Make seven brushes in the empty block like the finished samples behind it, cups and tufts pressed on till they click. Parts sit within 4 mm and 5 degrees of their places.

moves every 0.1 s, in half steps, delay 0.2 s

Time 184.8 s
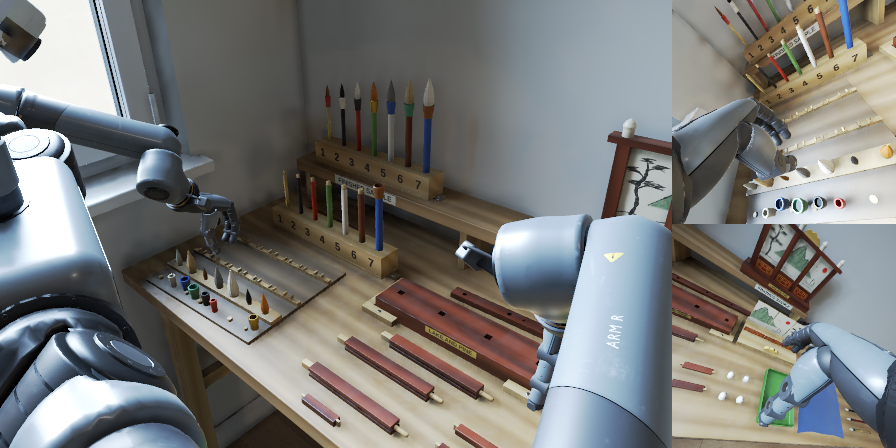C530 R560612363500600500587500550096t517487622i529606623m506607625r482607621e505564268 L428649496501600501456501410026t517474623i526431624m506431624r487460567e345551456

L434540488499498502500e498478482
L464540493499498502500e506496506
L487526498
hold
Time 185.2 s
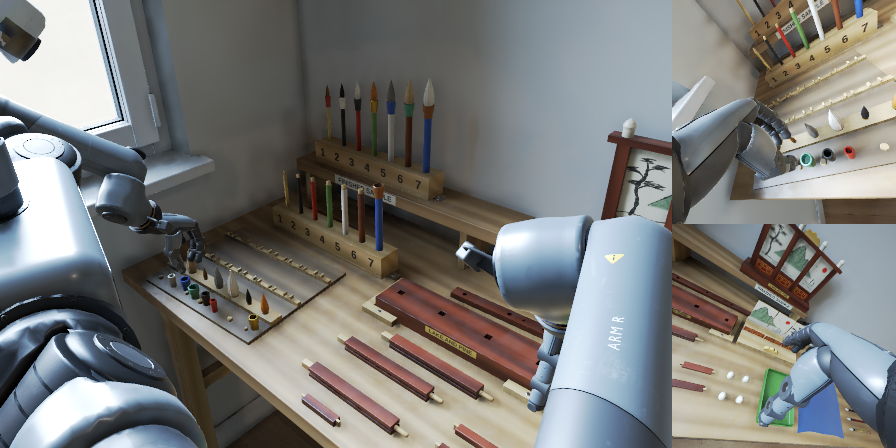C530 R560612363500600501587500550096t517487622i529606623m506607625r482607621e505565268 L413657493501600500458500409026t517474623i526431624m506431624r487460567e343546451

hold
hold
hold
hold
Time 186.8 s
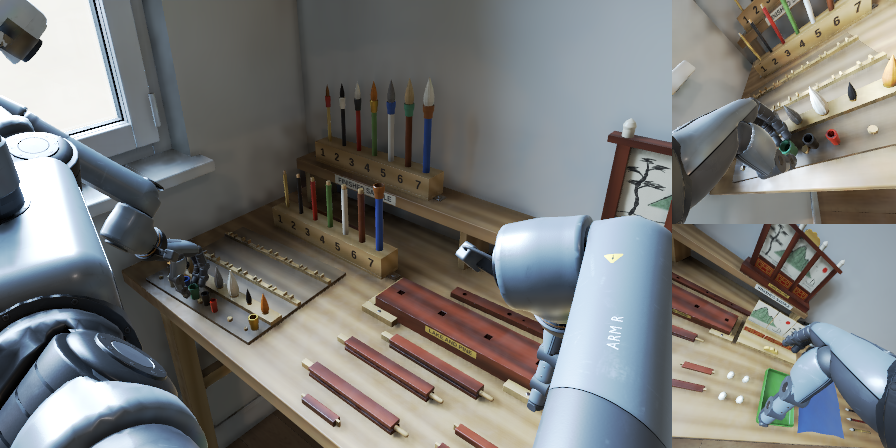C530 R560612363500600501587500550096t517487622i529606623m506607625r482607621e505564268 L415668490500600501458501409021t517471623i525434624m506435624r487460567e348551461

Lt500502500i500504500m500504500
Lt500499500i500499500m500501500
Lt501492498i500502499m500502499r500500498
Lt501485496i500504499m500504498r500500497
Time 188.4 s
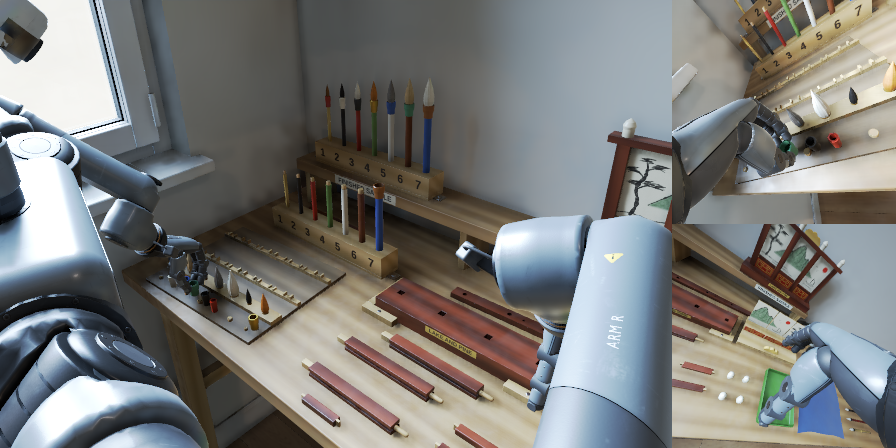C530 R560612364500600500587500550096t517487622i529606623m506607625r482607621e505565268 L416663490500600500458500409015t517468623i525436624m506438624r487459558e346549457

L569426519504504508500e517498518
L587446524505504511500e541508558
L598456526507504512500e562512577
L601460525507506512500e574510577
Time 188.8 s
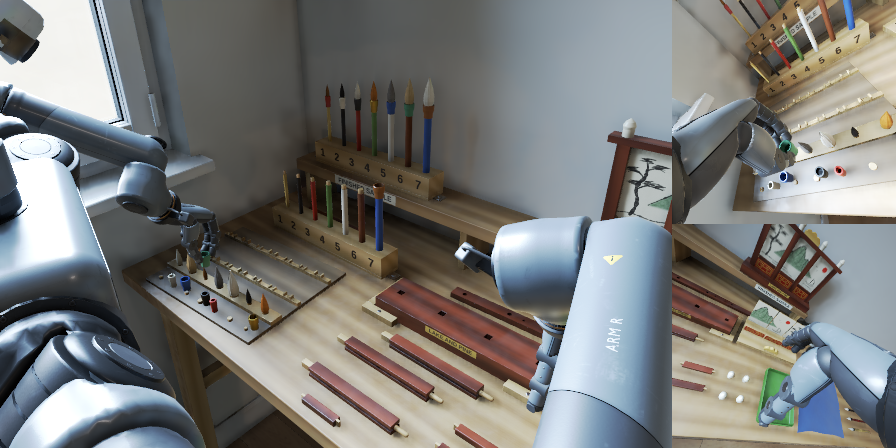C530 R560612363500600501587500550096t517487622i529606623m506607625r482607621e505564268 L429647494494600503457501410015t517468623i525436624m506438624r487458557e348548460

L601462525507506512500
L601460525508504510500
L599460524508504510500
L599462524507504512500
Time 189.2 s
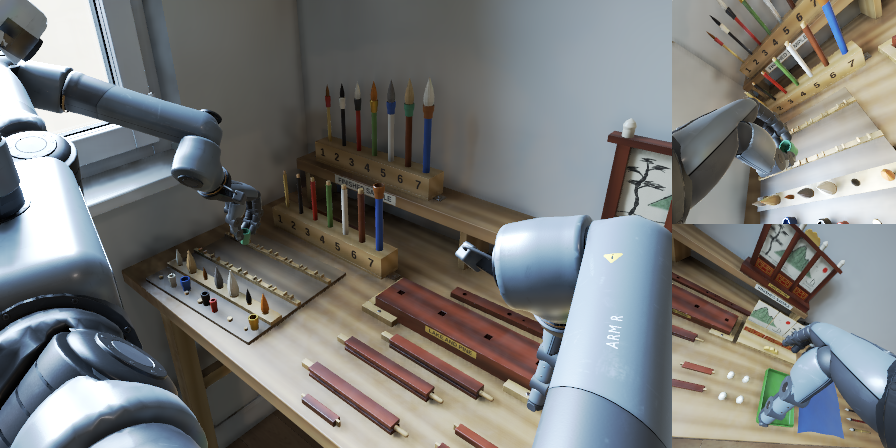C530 R560612363500600500587500550096t517487622i529606623m506607625r482607621e505564268 L450639500486599509453501412015t517468623i525436624m506438624r487458557e366549475

L599462527508506513500
L599462527508506510500
L598460526508504510500e601496518
L598460526508504510500e602490509
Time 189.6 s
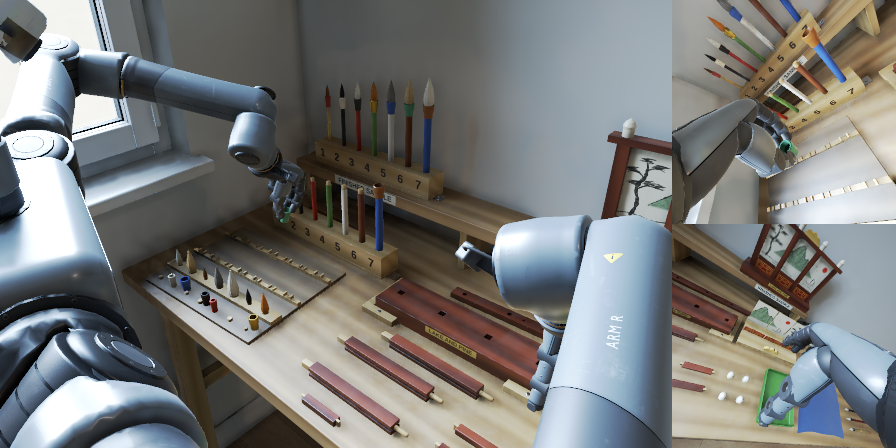C530 R560612363500600500587500550096t517487622i529606623m506607625r482607621e505564268 L472630507477596515450501413015t517468623i525436624m506438624r487458557e387550484

L599460527510506511500e599494503
L598462526507506512500
L598464526507504512500
L594470528508504510500
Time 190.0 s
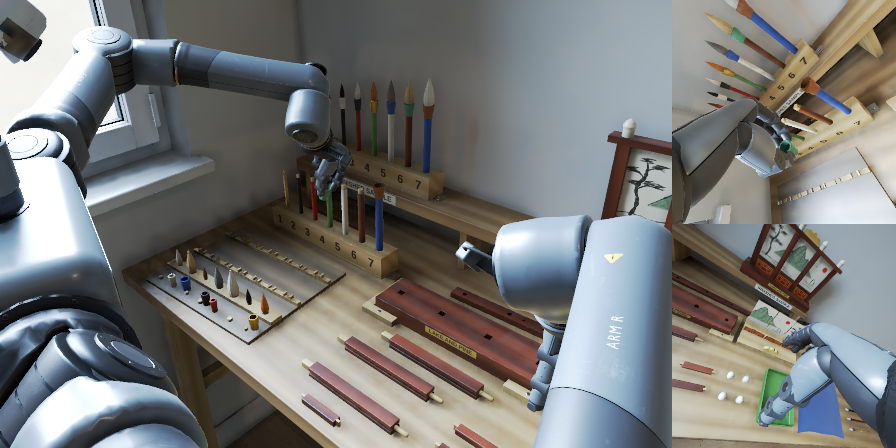C530 R560612363500600500587500550096t517487622i529606623m506607625r482607621e505564268 L493622513469593520447501415015t517468623i525436624m506438624r487458557e409549485

L571490530
L546508528504502501500
L521510519
hold
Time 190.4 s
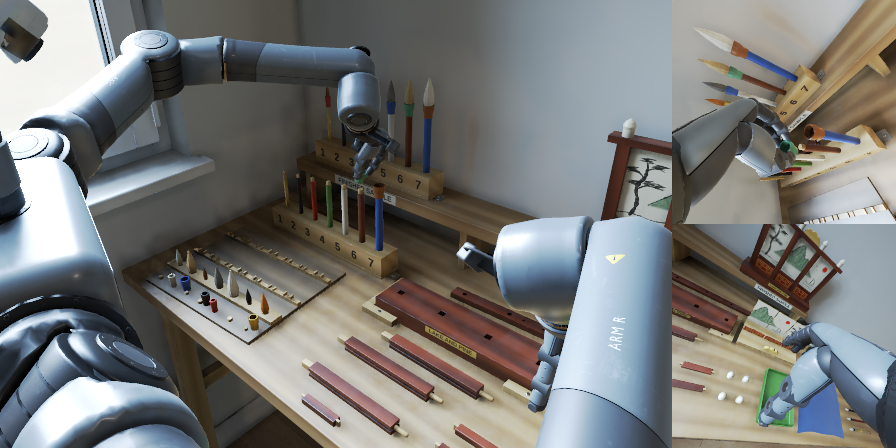C530 R560612363500600501587500550096t517487622i529606623m506607625r482607621e505564268 L509619518465590524445501416015t517468623i525436624m506438624r487458557e426551481

hold
hold
hold
hold
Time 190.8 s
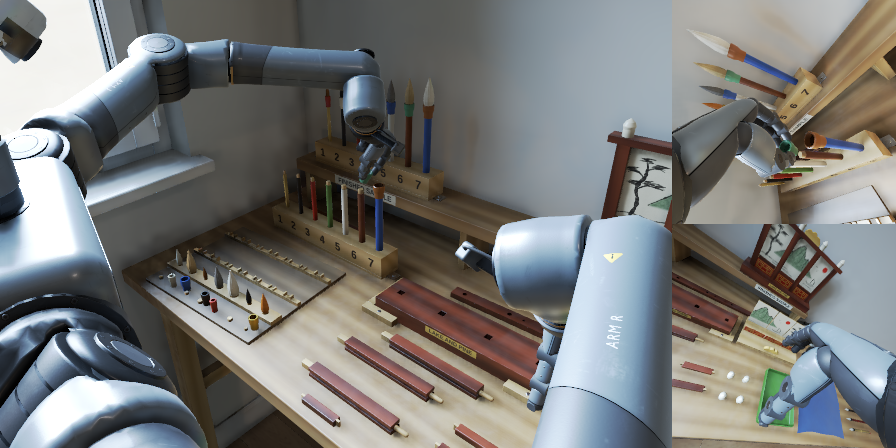C530 R560612363500600501587500550096t517487622i529606623m506607625r482607621e505564268 L510620519465590525445502416015t517468623i525436624m506438624r487458557e427552481

L499500502
hold
hold
hold
L499508502
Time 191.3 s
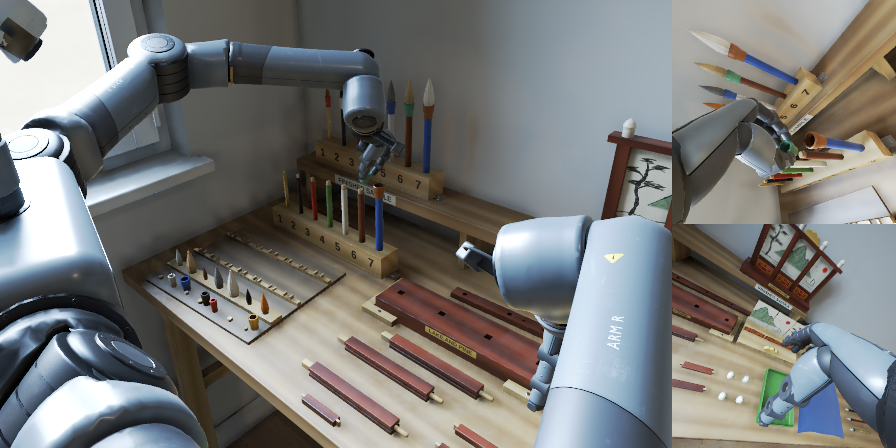C530 R560612363500600501587500550096t517487622i529606623m506607625r482607621e505564268 L510620520465590525445502416015t517468623i525436624m506438624r487458557e426552481

L495516504498500499500
L494520506
L494516506498500499500
L495514504
L497510501
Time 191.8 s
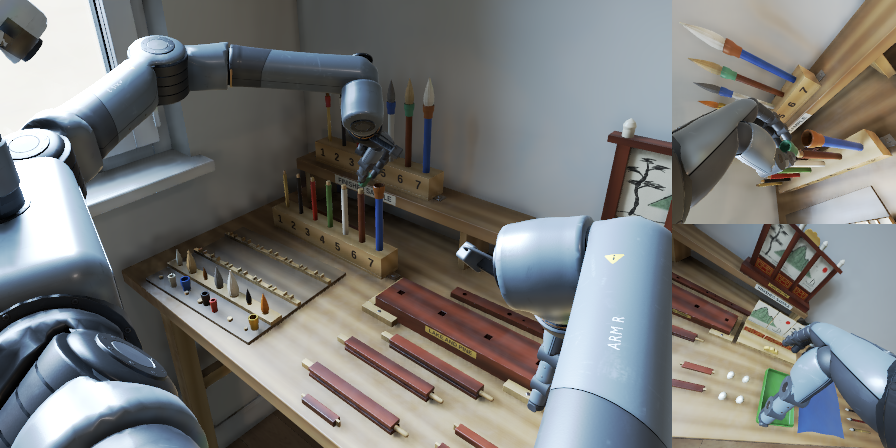C530 R560612363500600501587500550096t517487622i529606623m506607625r482607621e505564268 L509623520466591524445501416015t517468623i525436624m506438624r487458557e426553482

L494506501
L491502506499500497500
L487498508491500485500
L487494508483500475500
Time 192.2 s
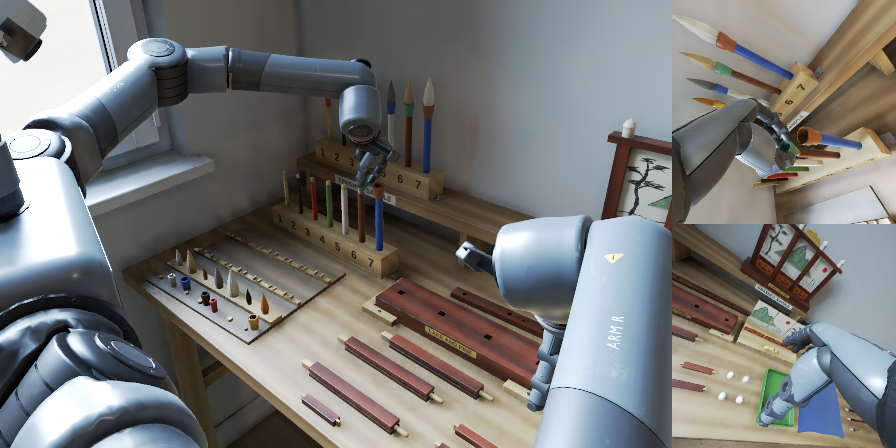C530 R560612363500600501587500550096t517487622i529606623m506607625r482607621e505564268 L508625521466591524445501416015t517468623i525436624m506438624r487458557e425554482

L487494508479500470500
L487498508479500467500
L490500508479500467500
L491500506480500468500
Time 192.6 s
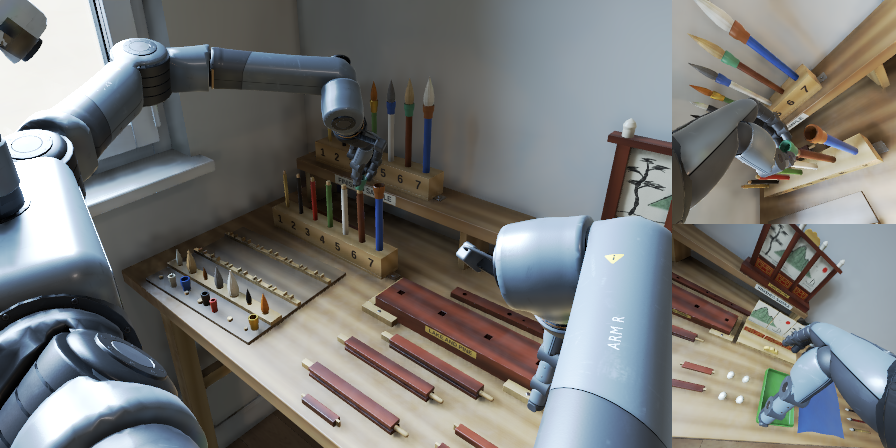C530 R560612363500600501587500550096t517487622i529606623m506607625r482607621e505564268 L506625522484598512445501416015t517468623i525436624m506438624r487458557e413554485

L495500504487500480500
hold
hold
hold
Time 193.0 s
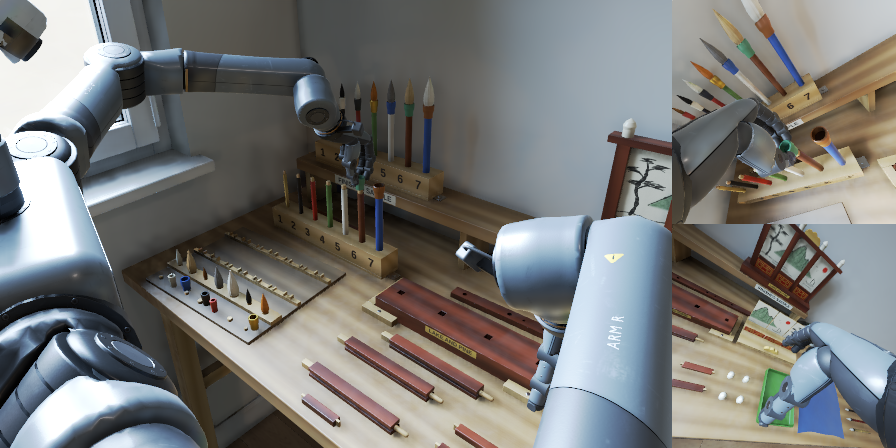C530 R560612363500600501587500550096t517487622i529606623m506607625r482607621e505564268 L505625523502600501446502416015t517468623i525436624m506438624r487458557e405555486

hold
L498502499t501490497i500506498m500505498r500499500
L498504499t500497499i500502499m500502499r500499500
L500506500t500501500i500499500m500499500r500501500
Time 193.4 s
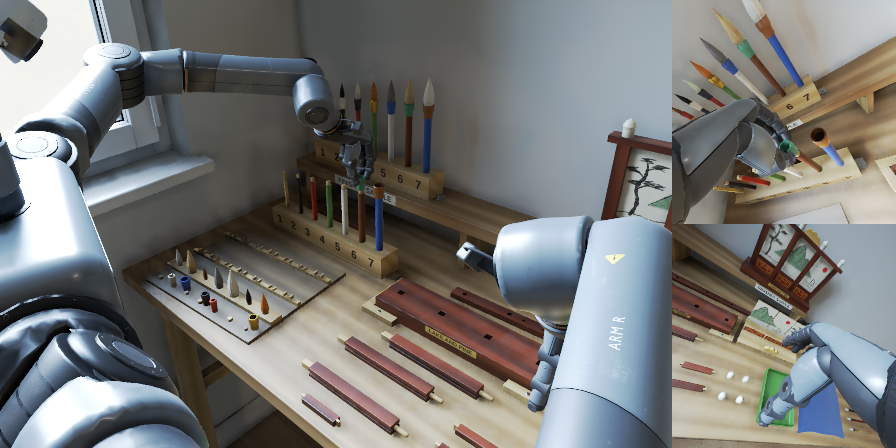C530 R560612363500600501587500550096t517487622i529606623m506607625r482607621e505564268 L505625523502600501446502416015t517468623i525436624m506438624r487458557e405555486

Lt500501500r500501500
Lt500501500i500498500m500498500
Lt500502500i500497500m500498500
Lt500502500m500497500
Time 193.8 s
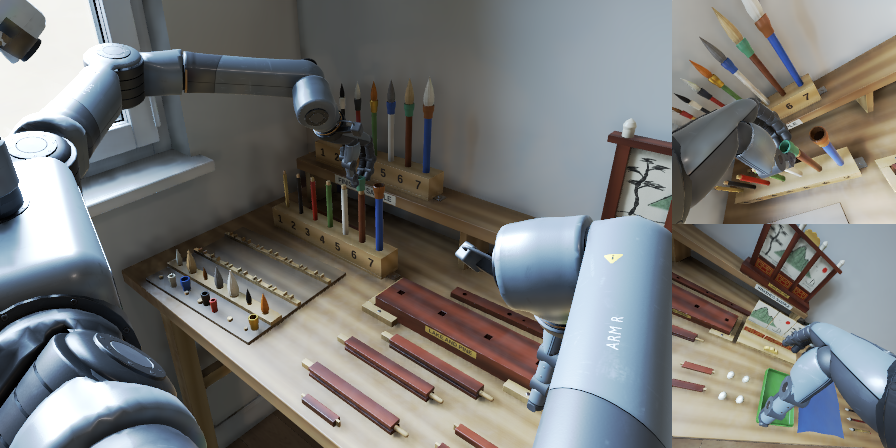C530 R560612363500600501587500550096t517487622i529606623m506607625r482607621e505564268 L505626523502600501446501416018t517470623i525435624m506437624r487458557e406555486

Lm500498500
Lt500502500i500501500m500498500r500501504
L500498500i500501500m500498500r500501505
L502488501t500502500i500500501r500501505
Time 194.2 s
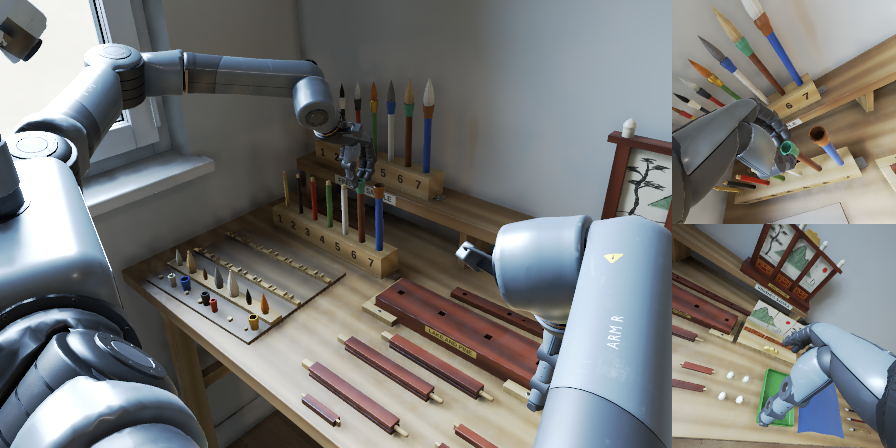C530 R560612363500600500587500550096t517487622i529606623m506607625r482607621e505564268 L505626523502600501446501416023t517472623i525432624m506434624r487458557e406556486

L503476499t500498500i500501500m500503500r500501507
L503476499t500492500i499507500m500509500
L501486498t500491501i500505500m500510500
L500494500t500497500i500504500m500505500
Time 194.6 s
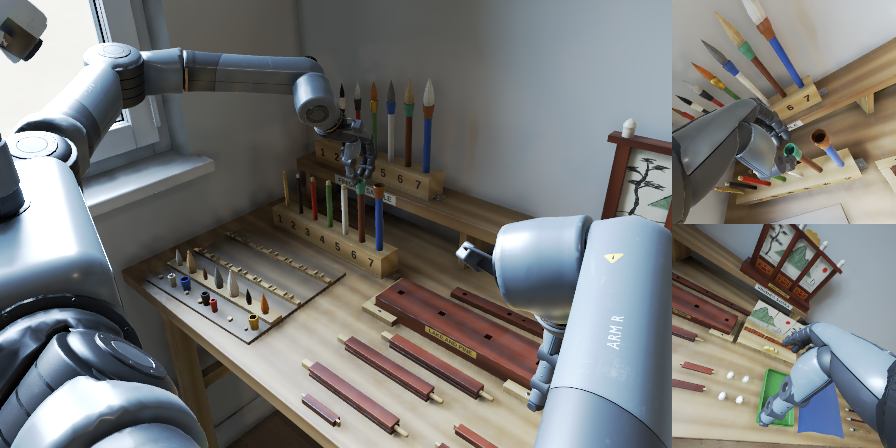C530 R560612363500600500587500550096t517487622i529606623m506607625r482607621e505564268 L506623523502600501446502416022t517472623i525433625m506434624r487460565e405555486

Lt500497500i500505500m500503500
Li500501500
Lt501494498i500503499m500503499r500499498
L500506500t501500500i500501500m500501500r500499500
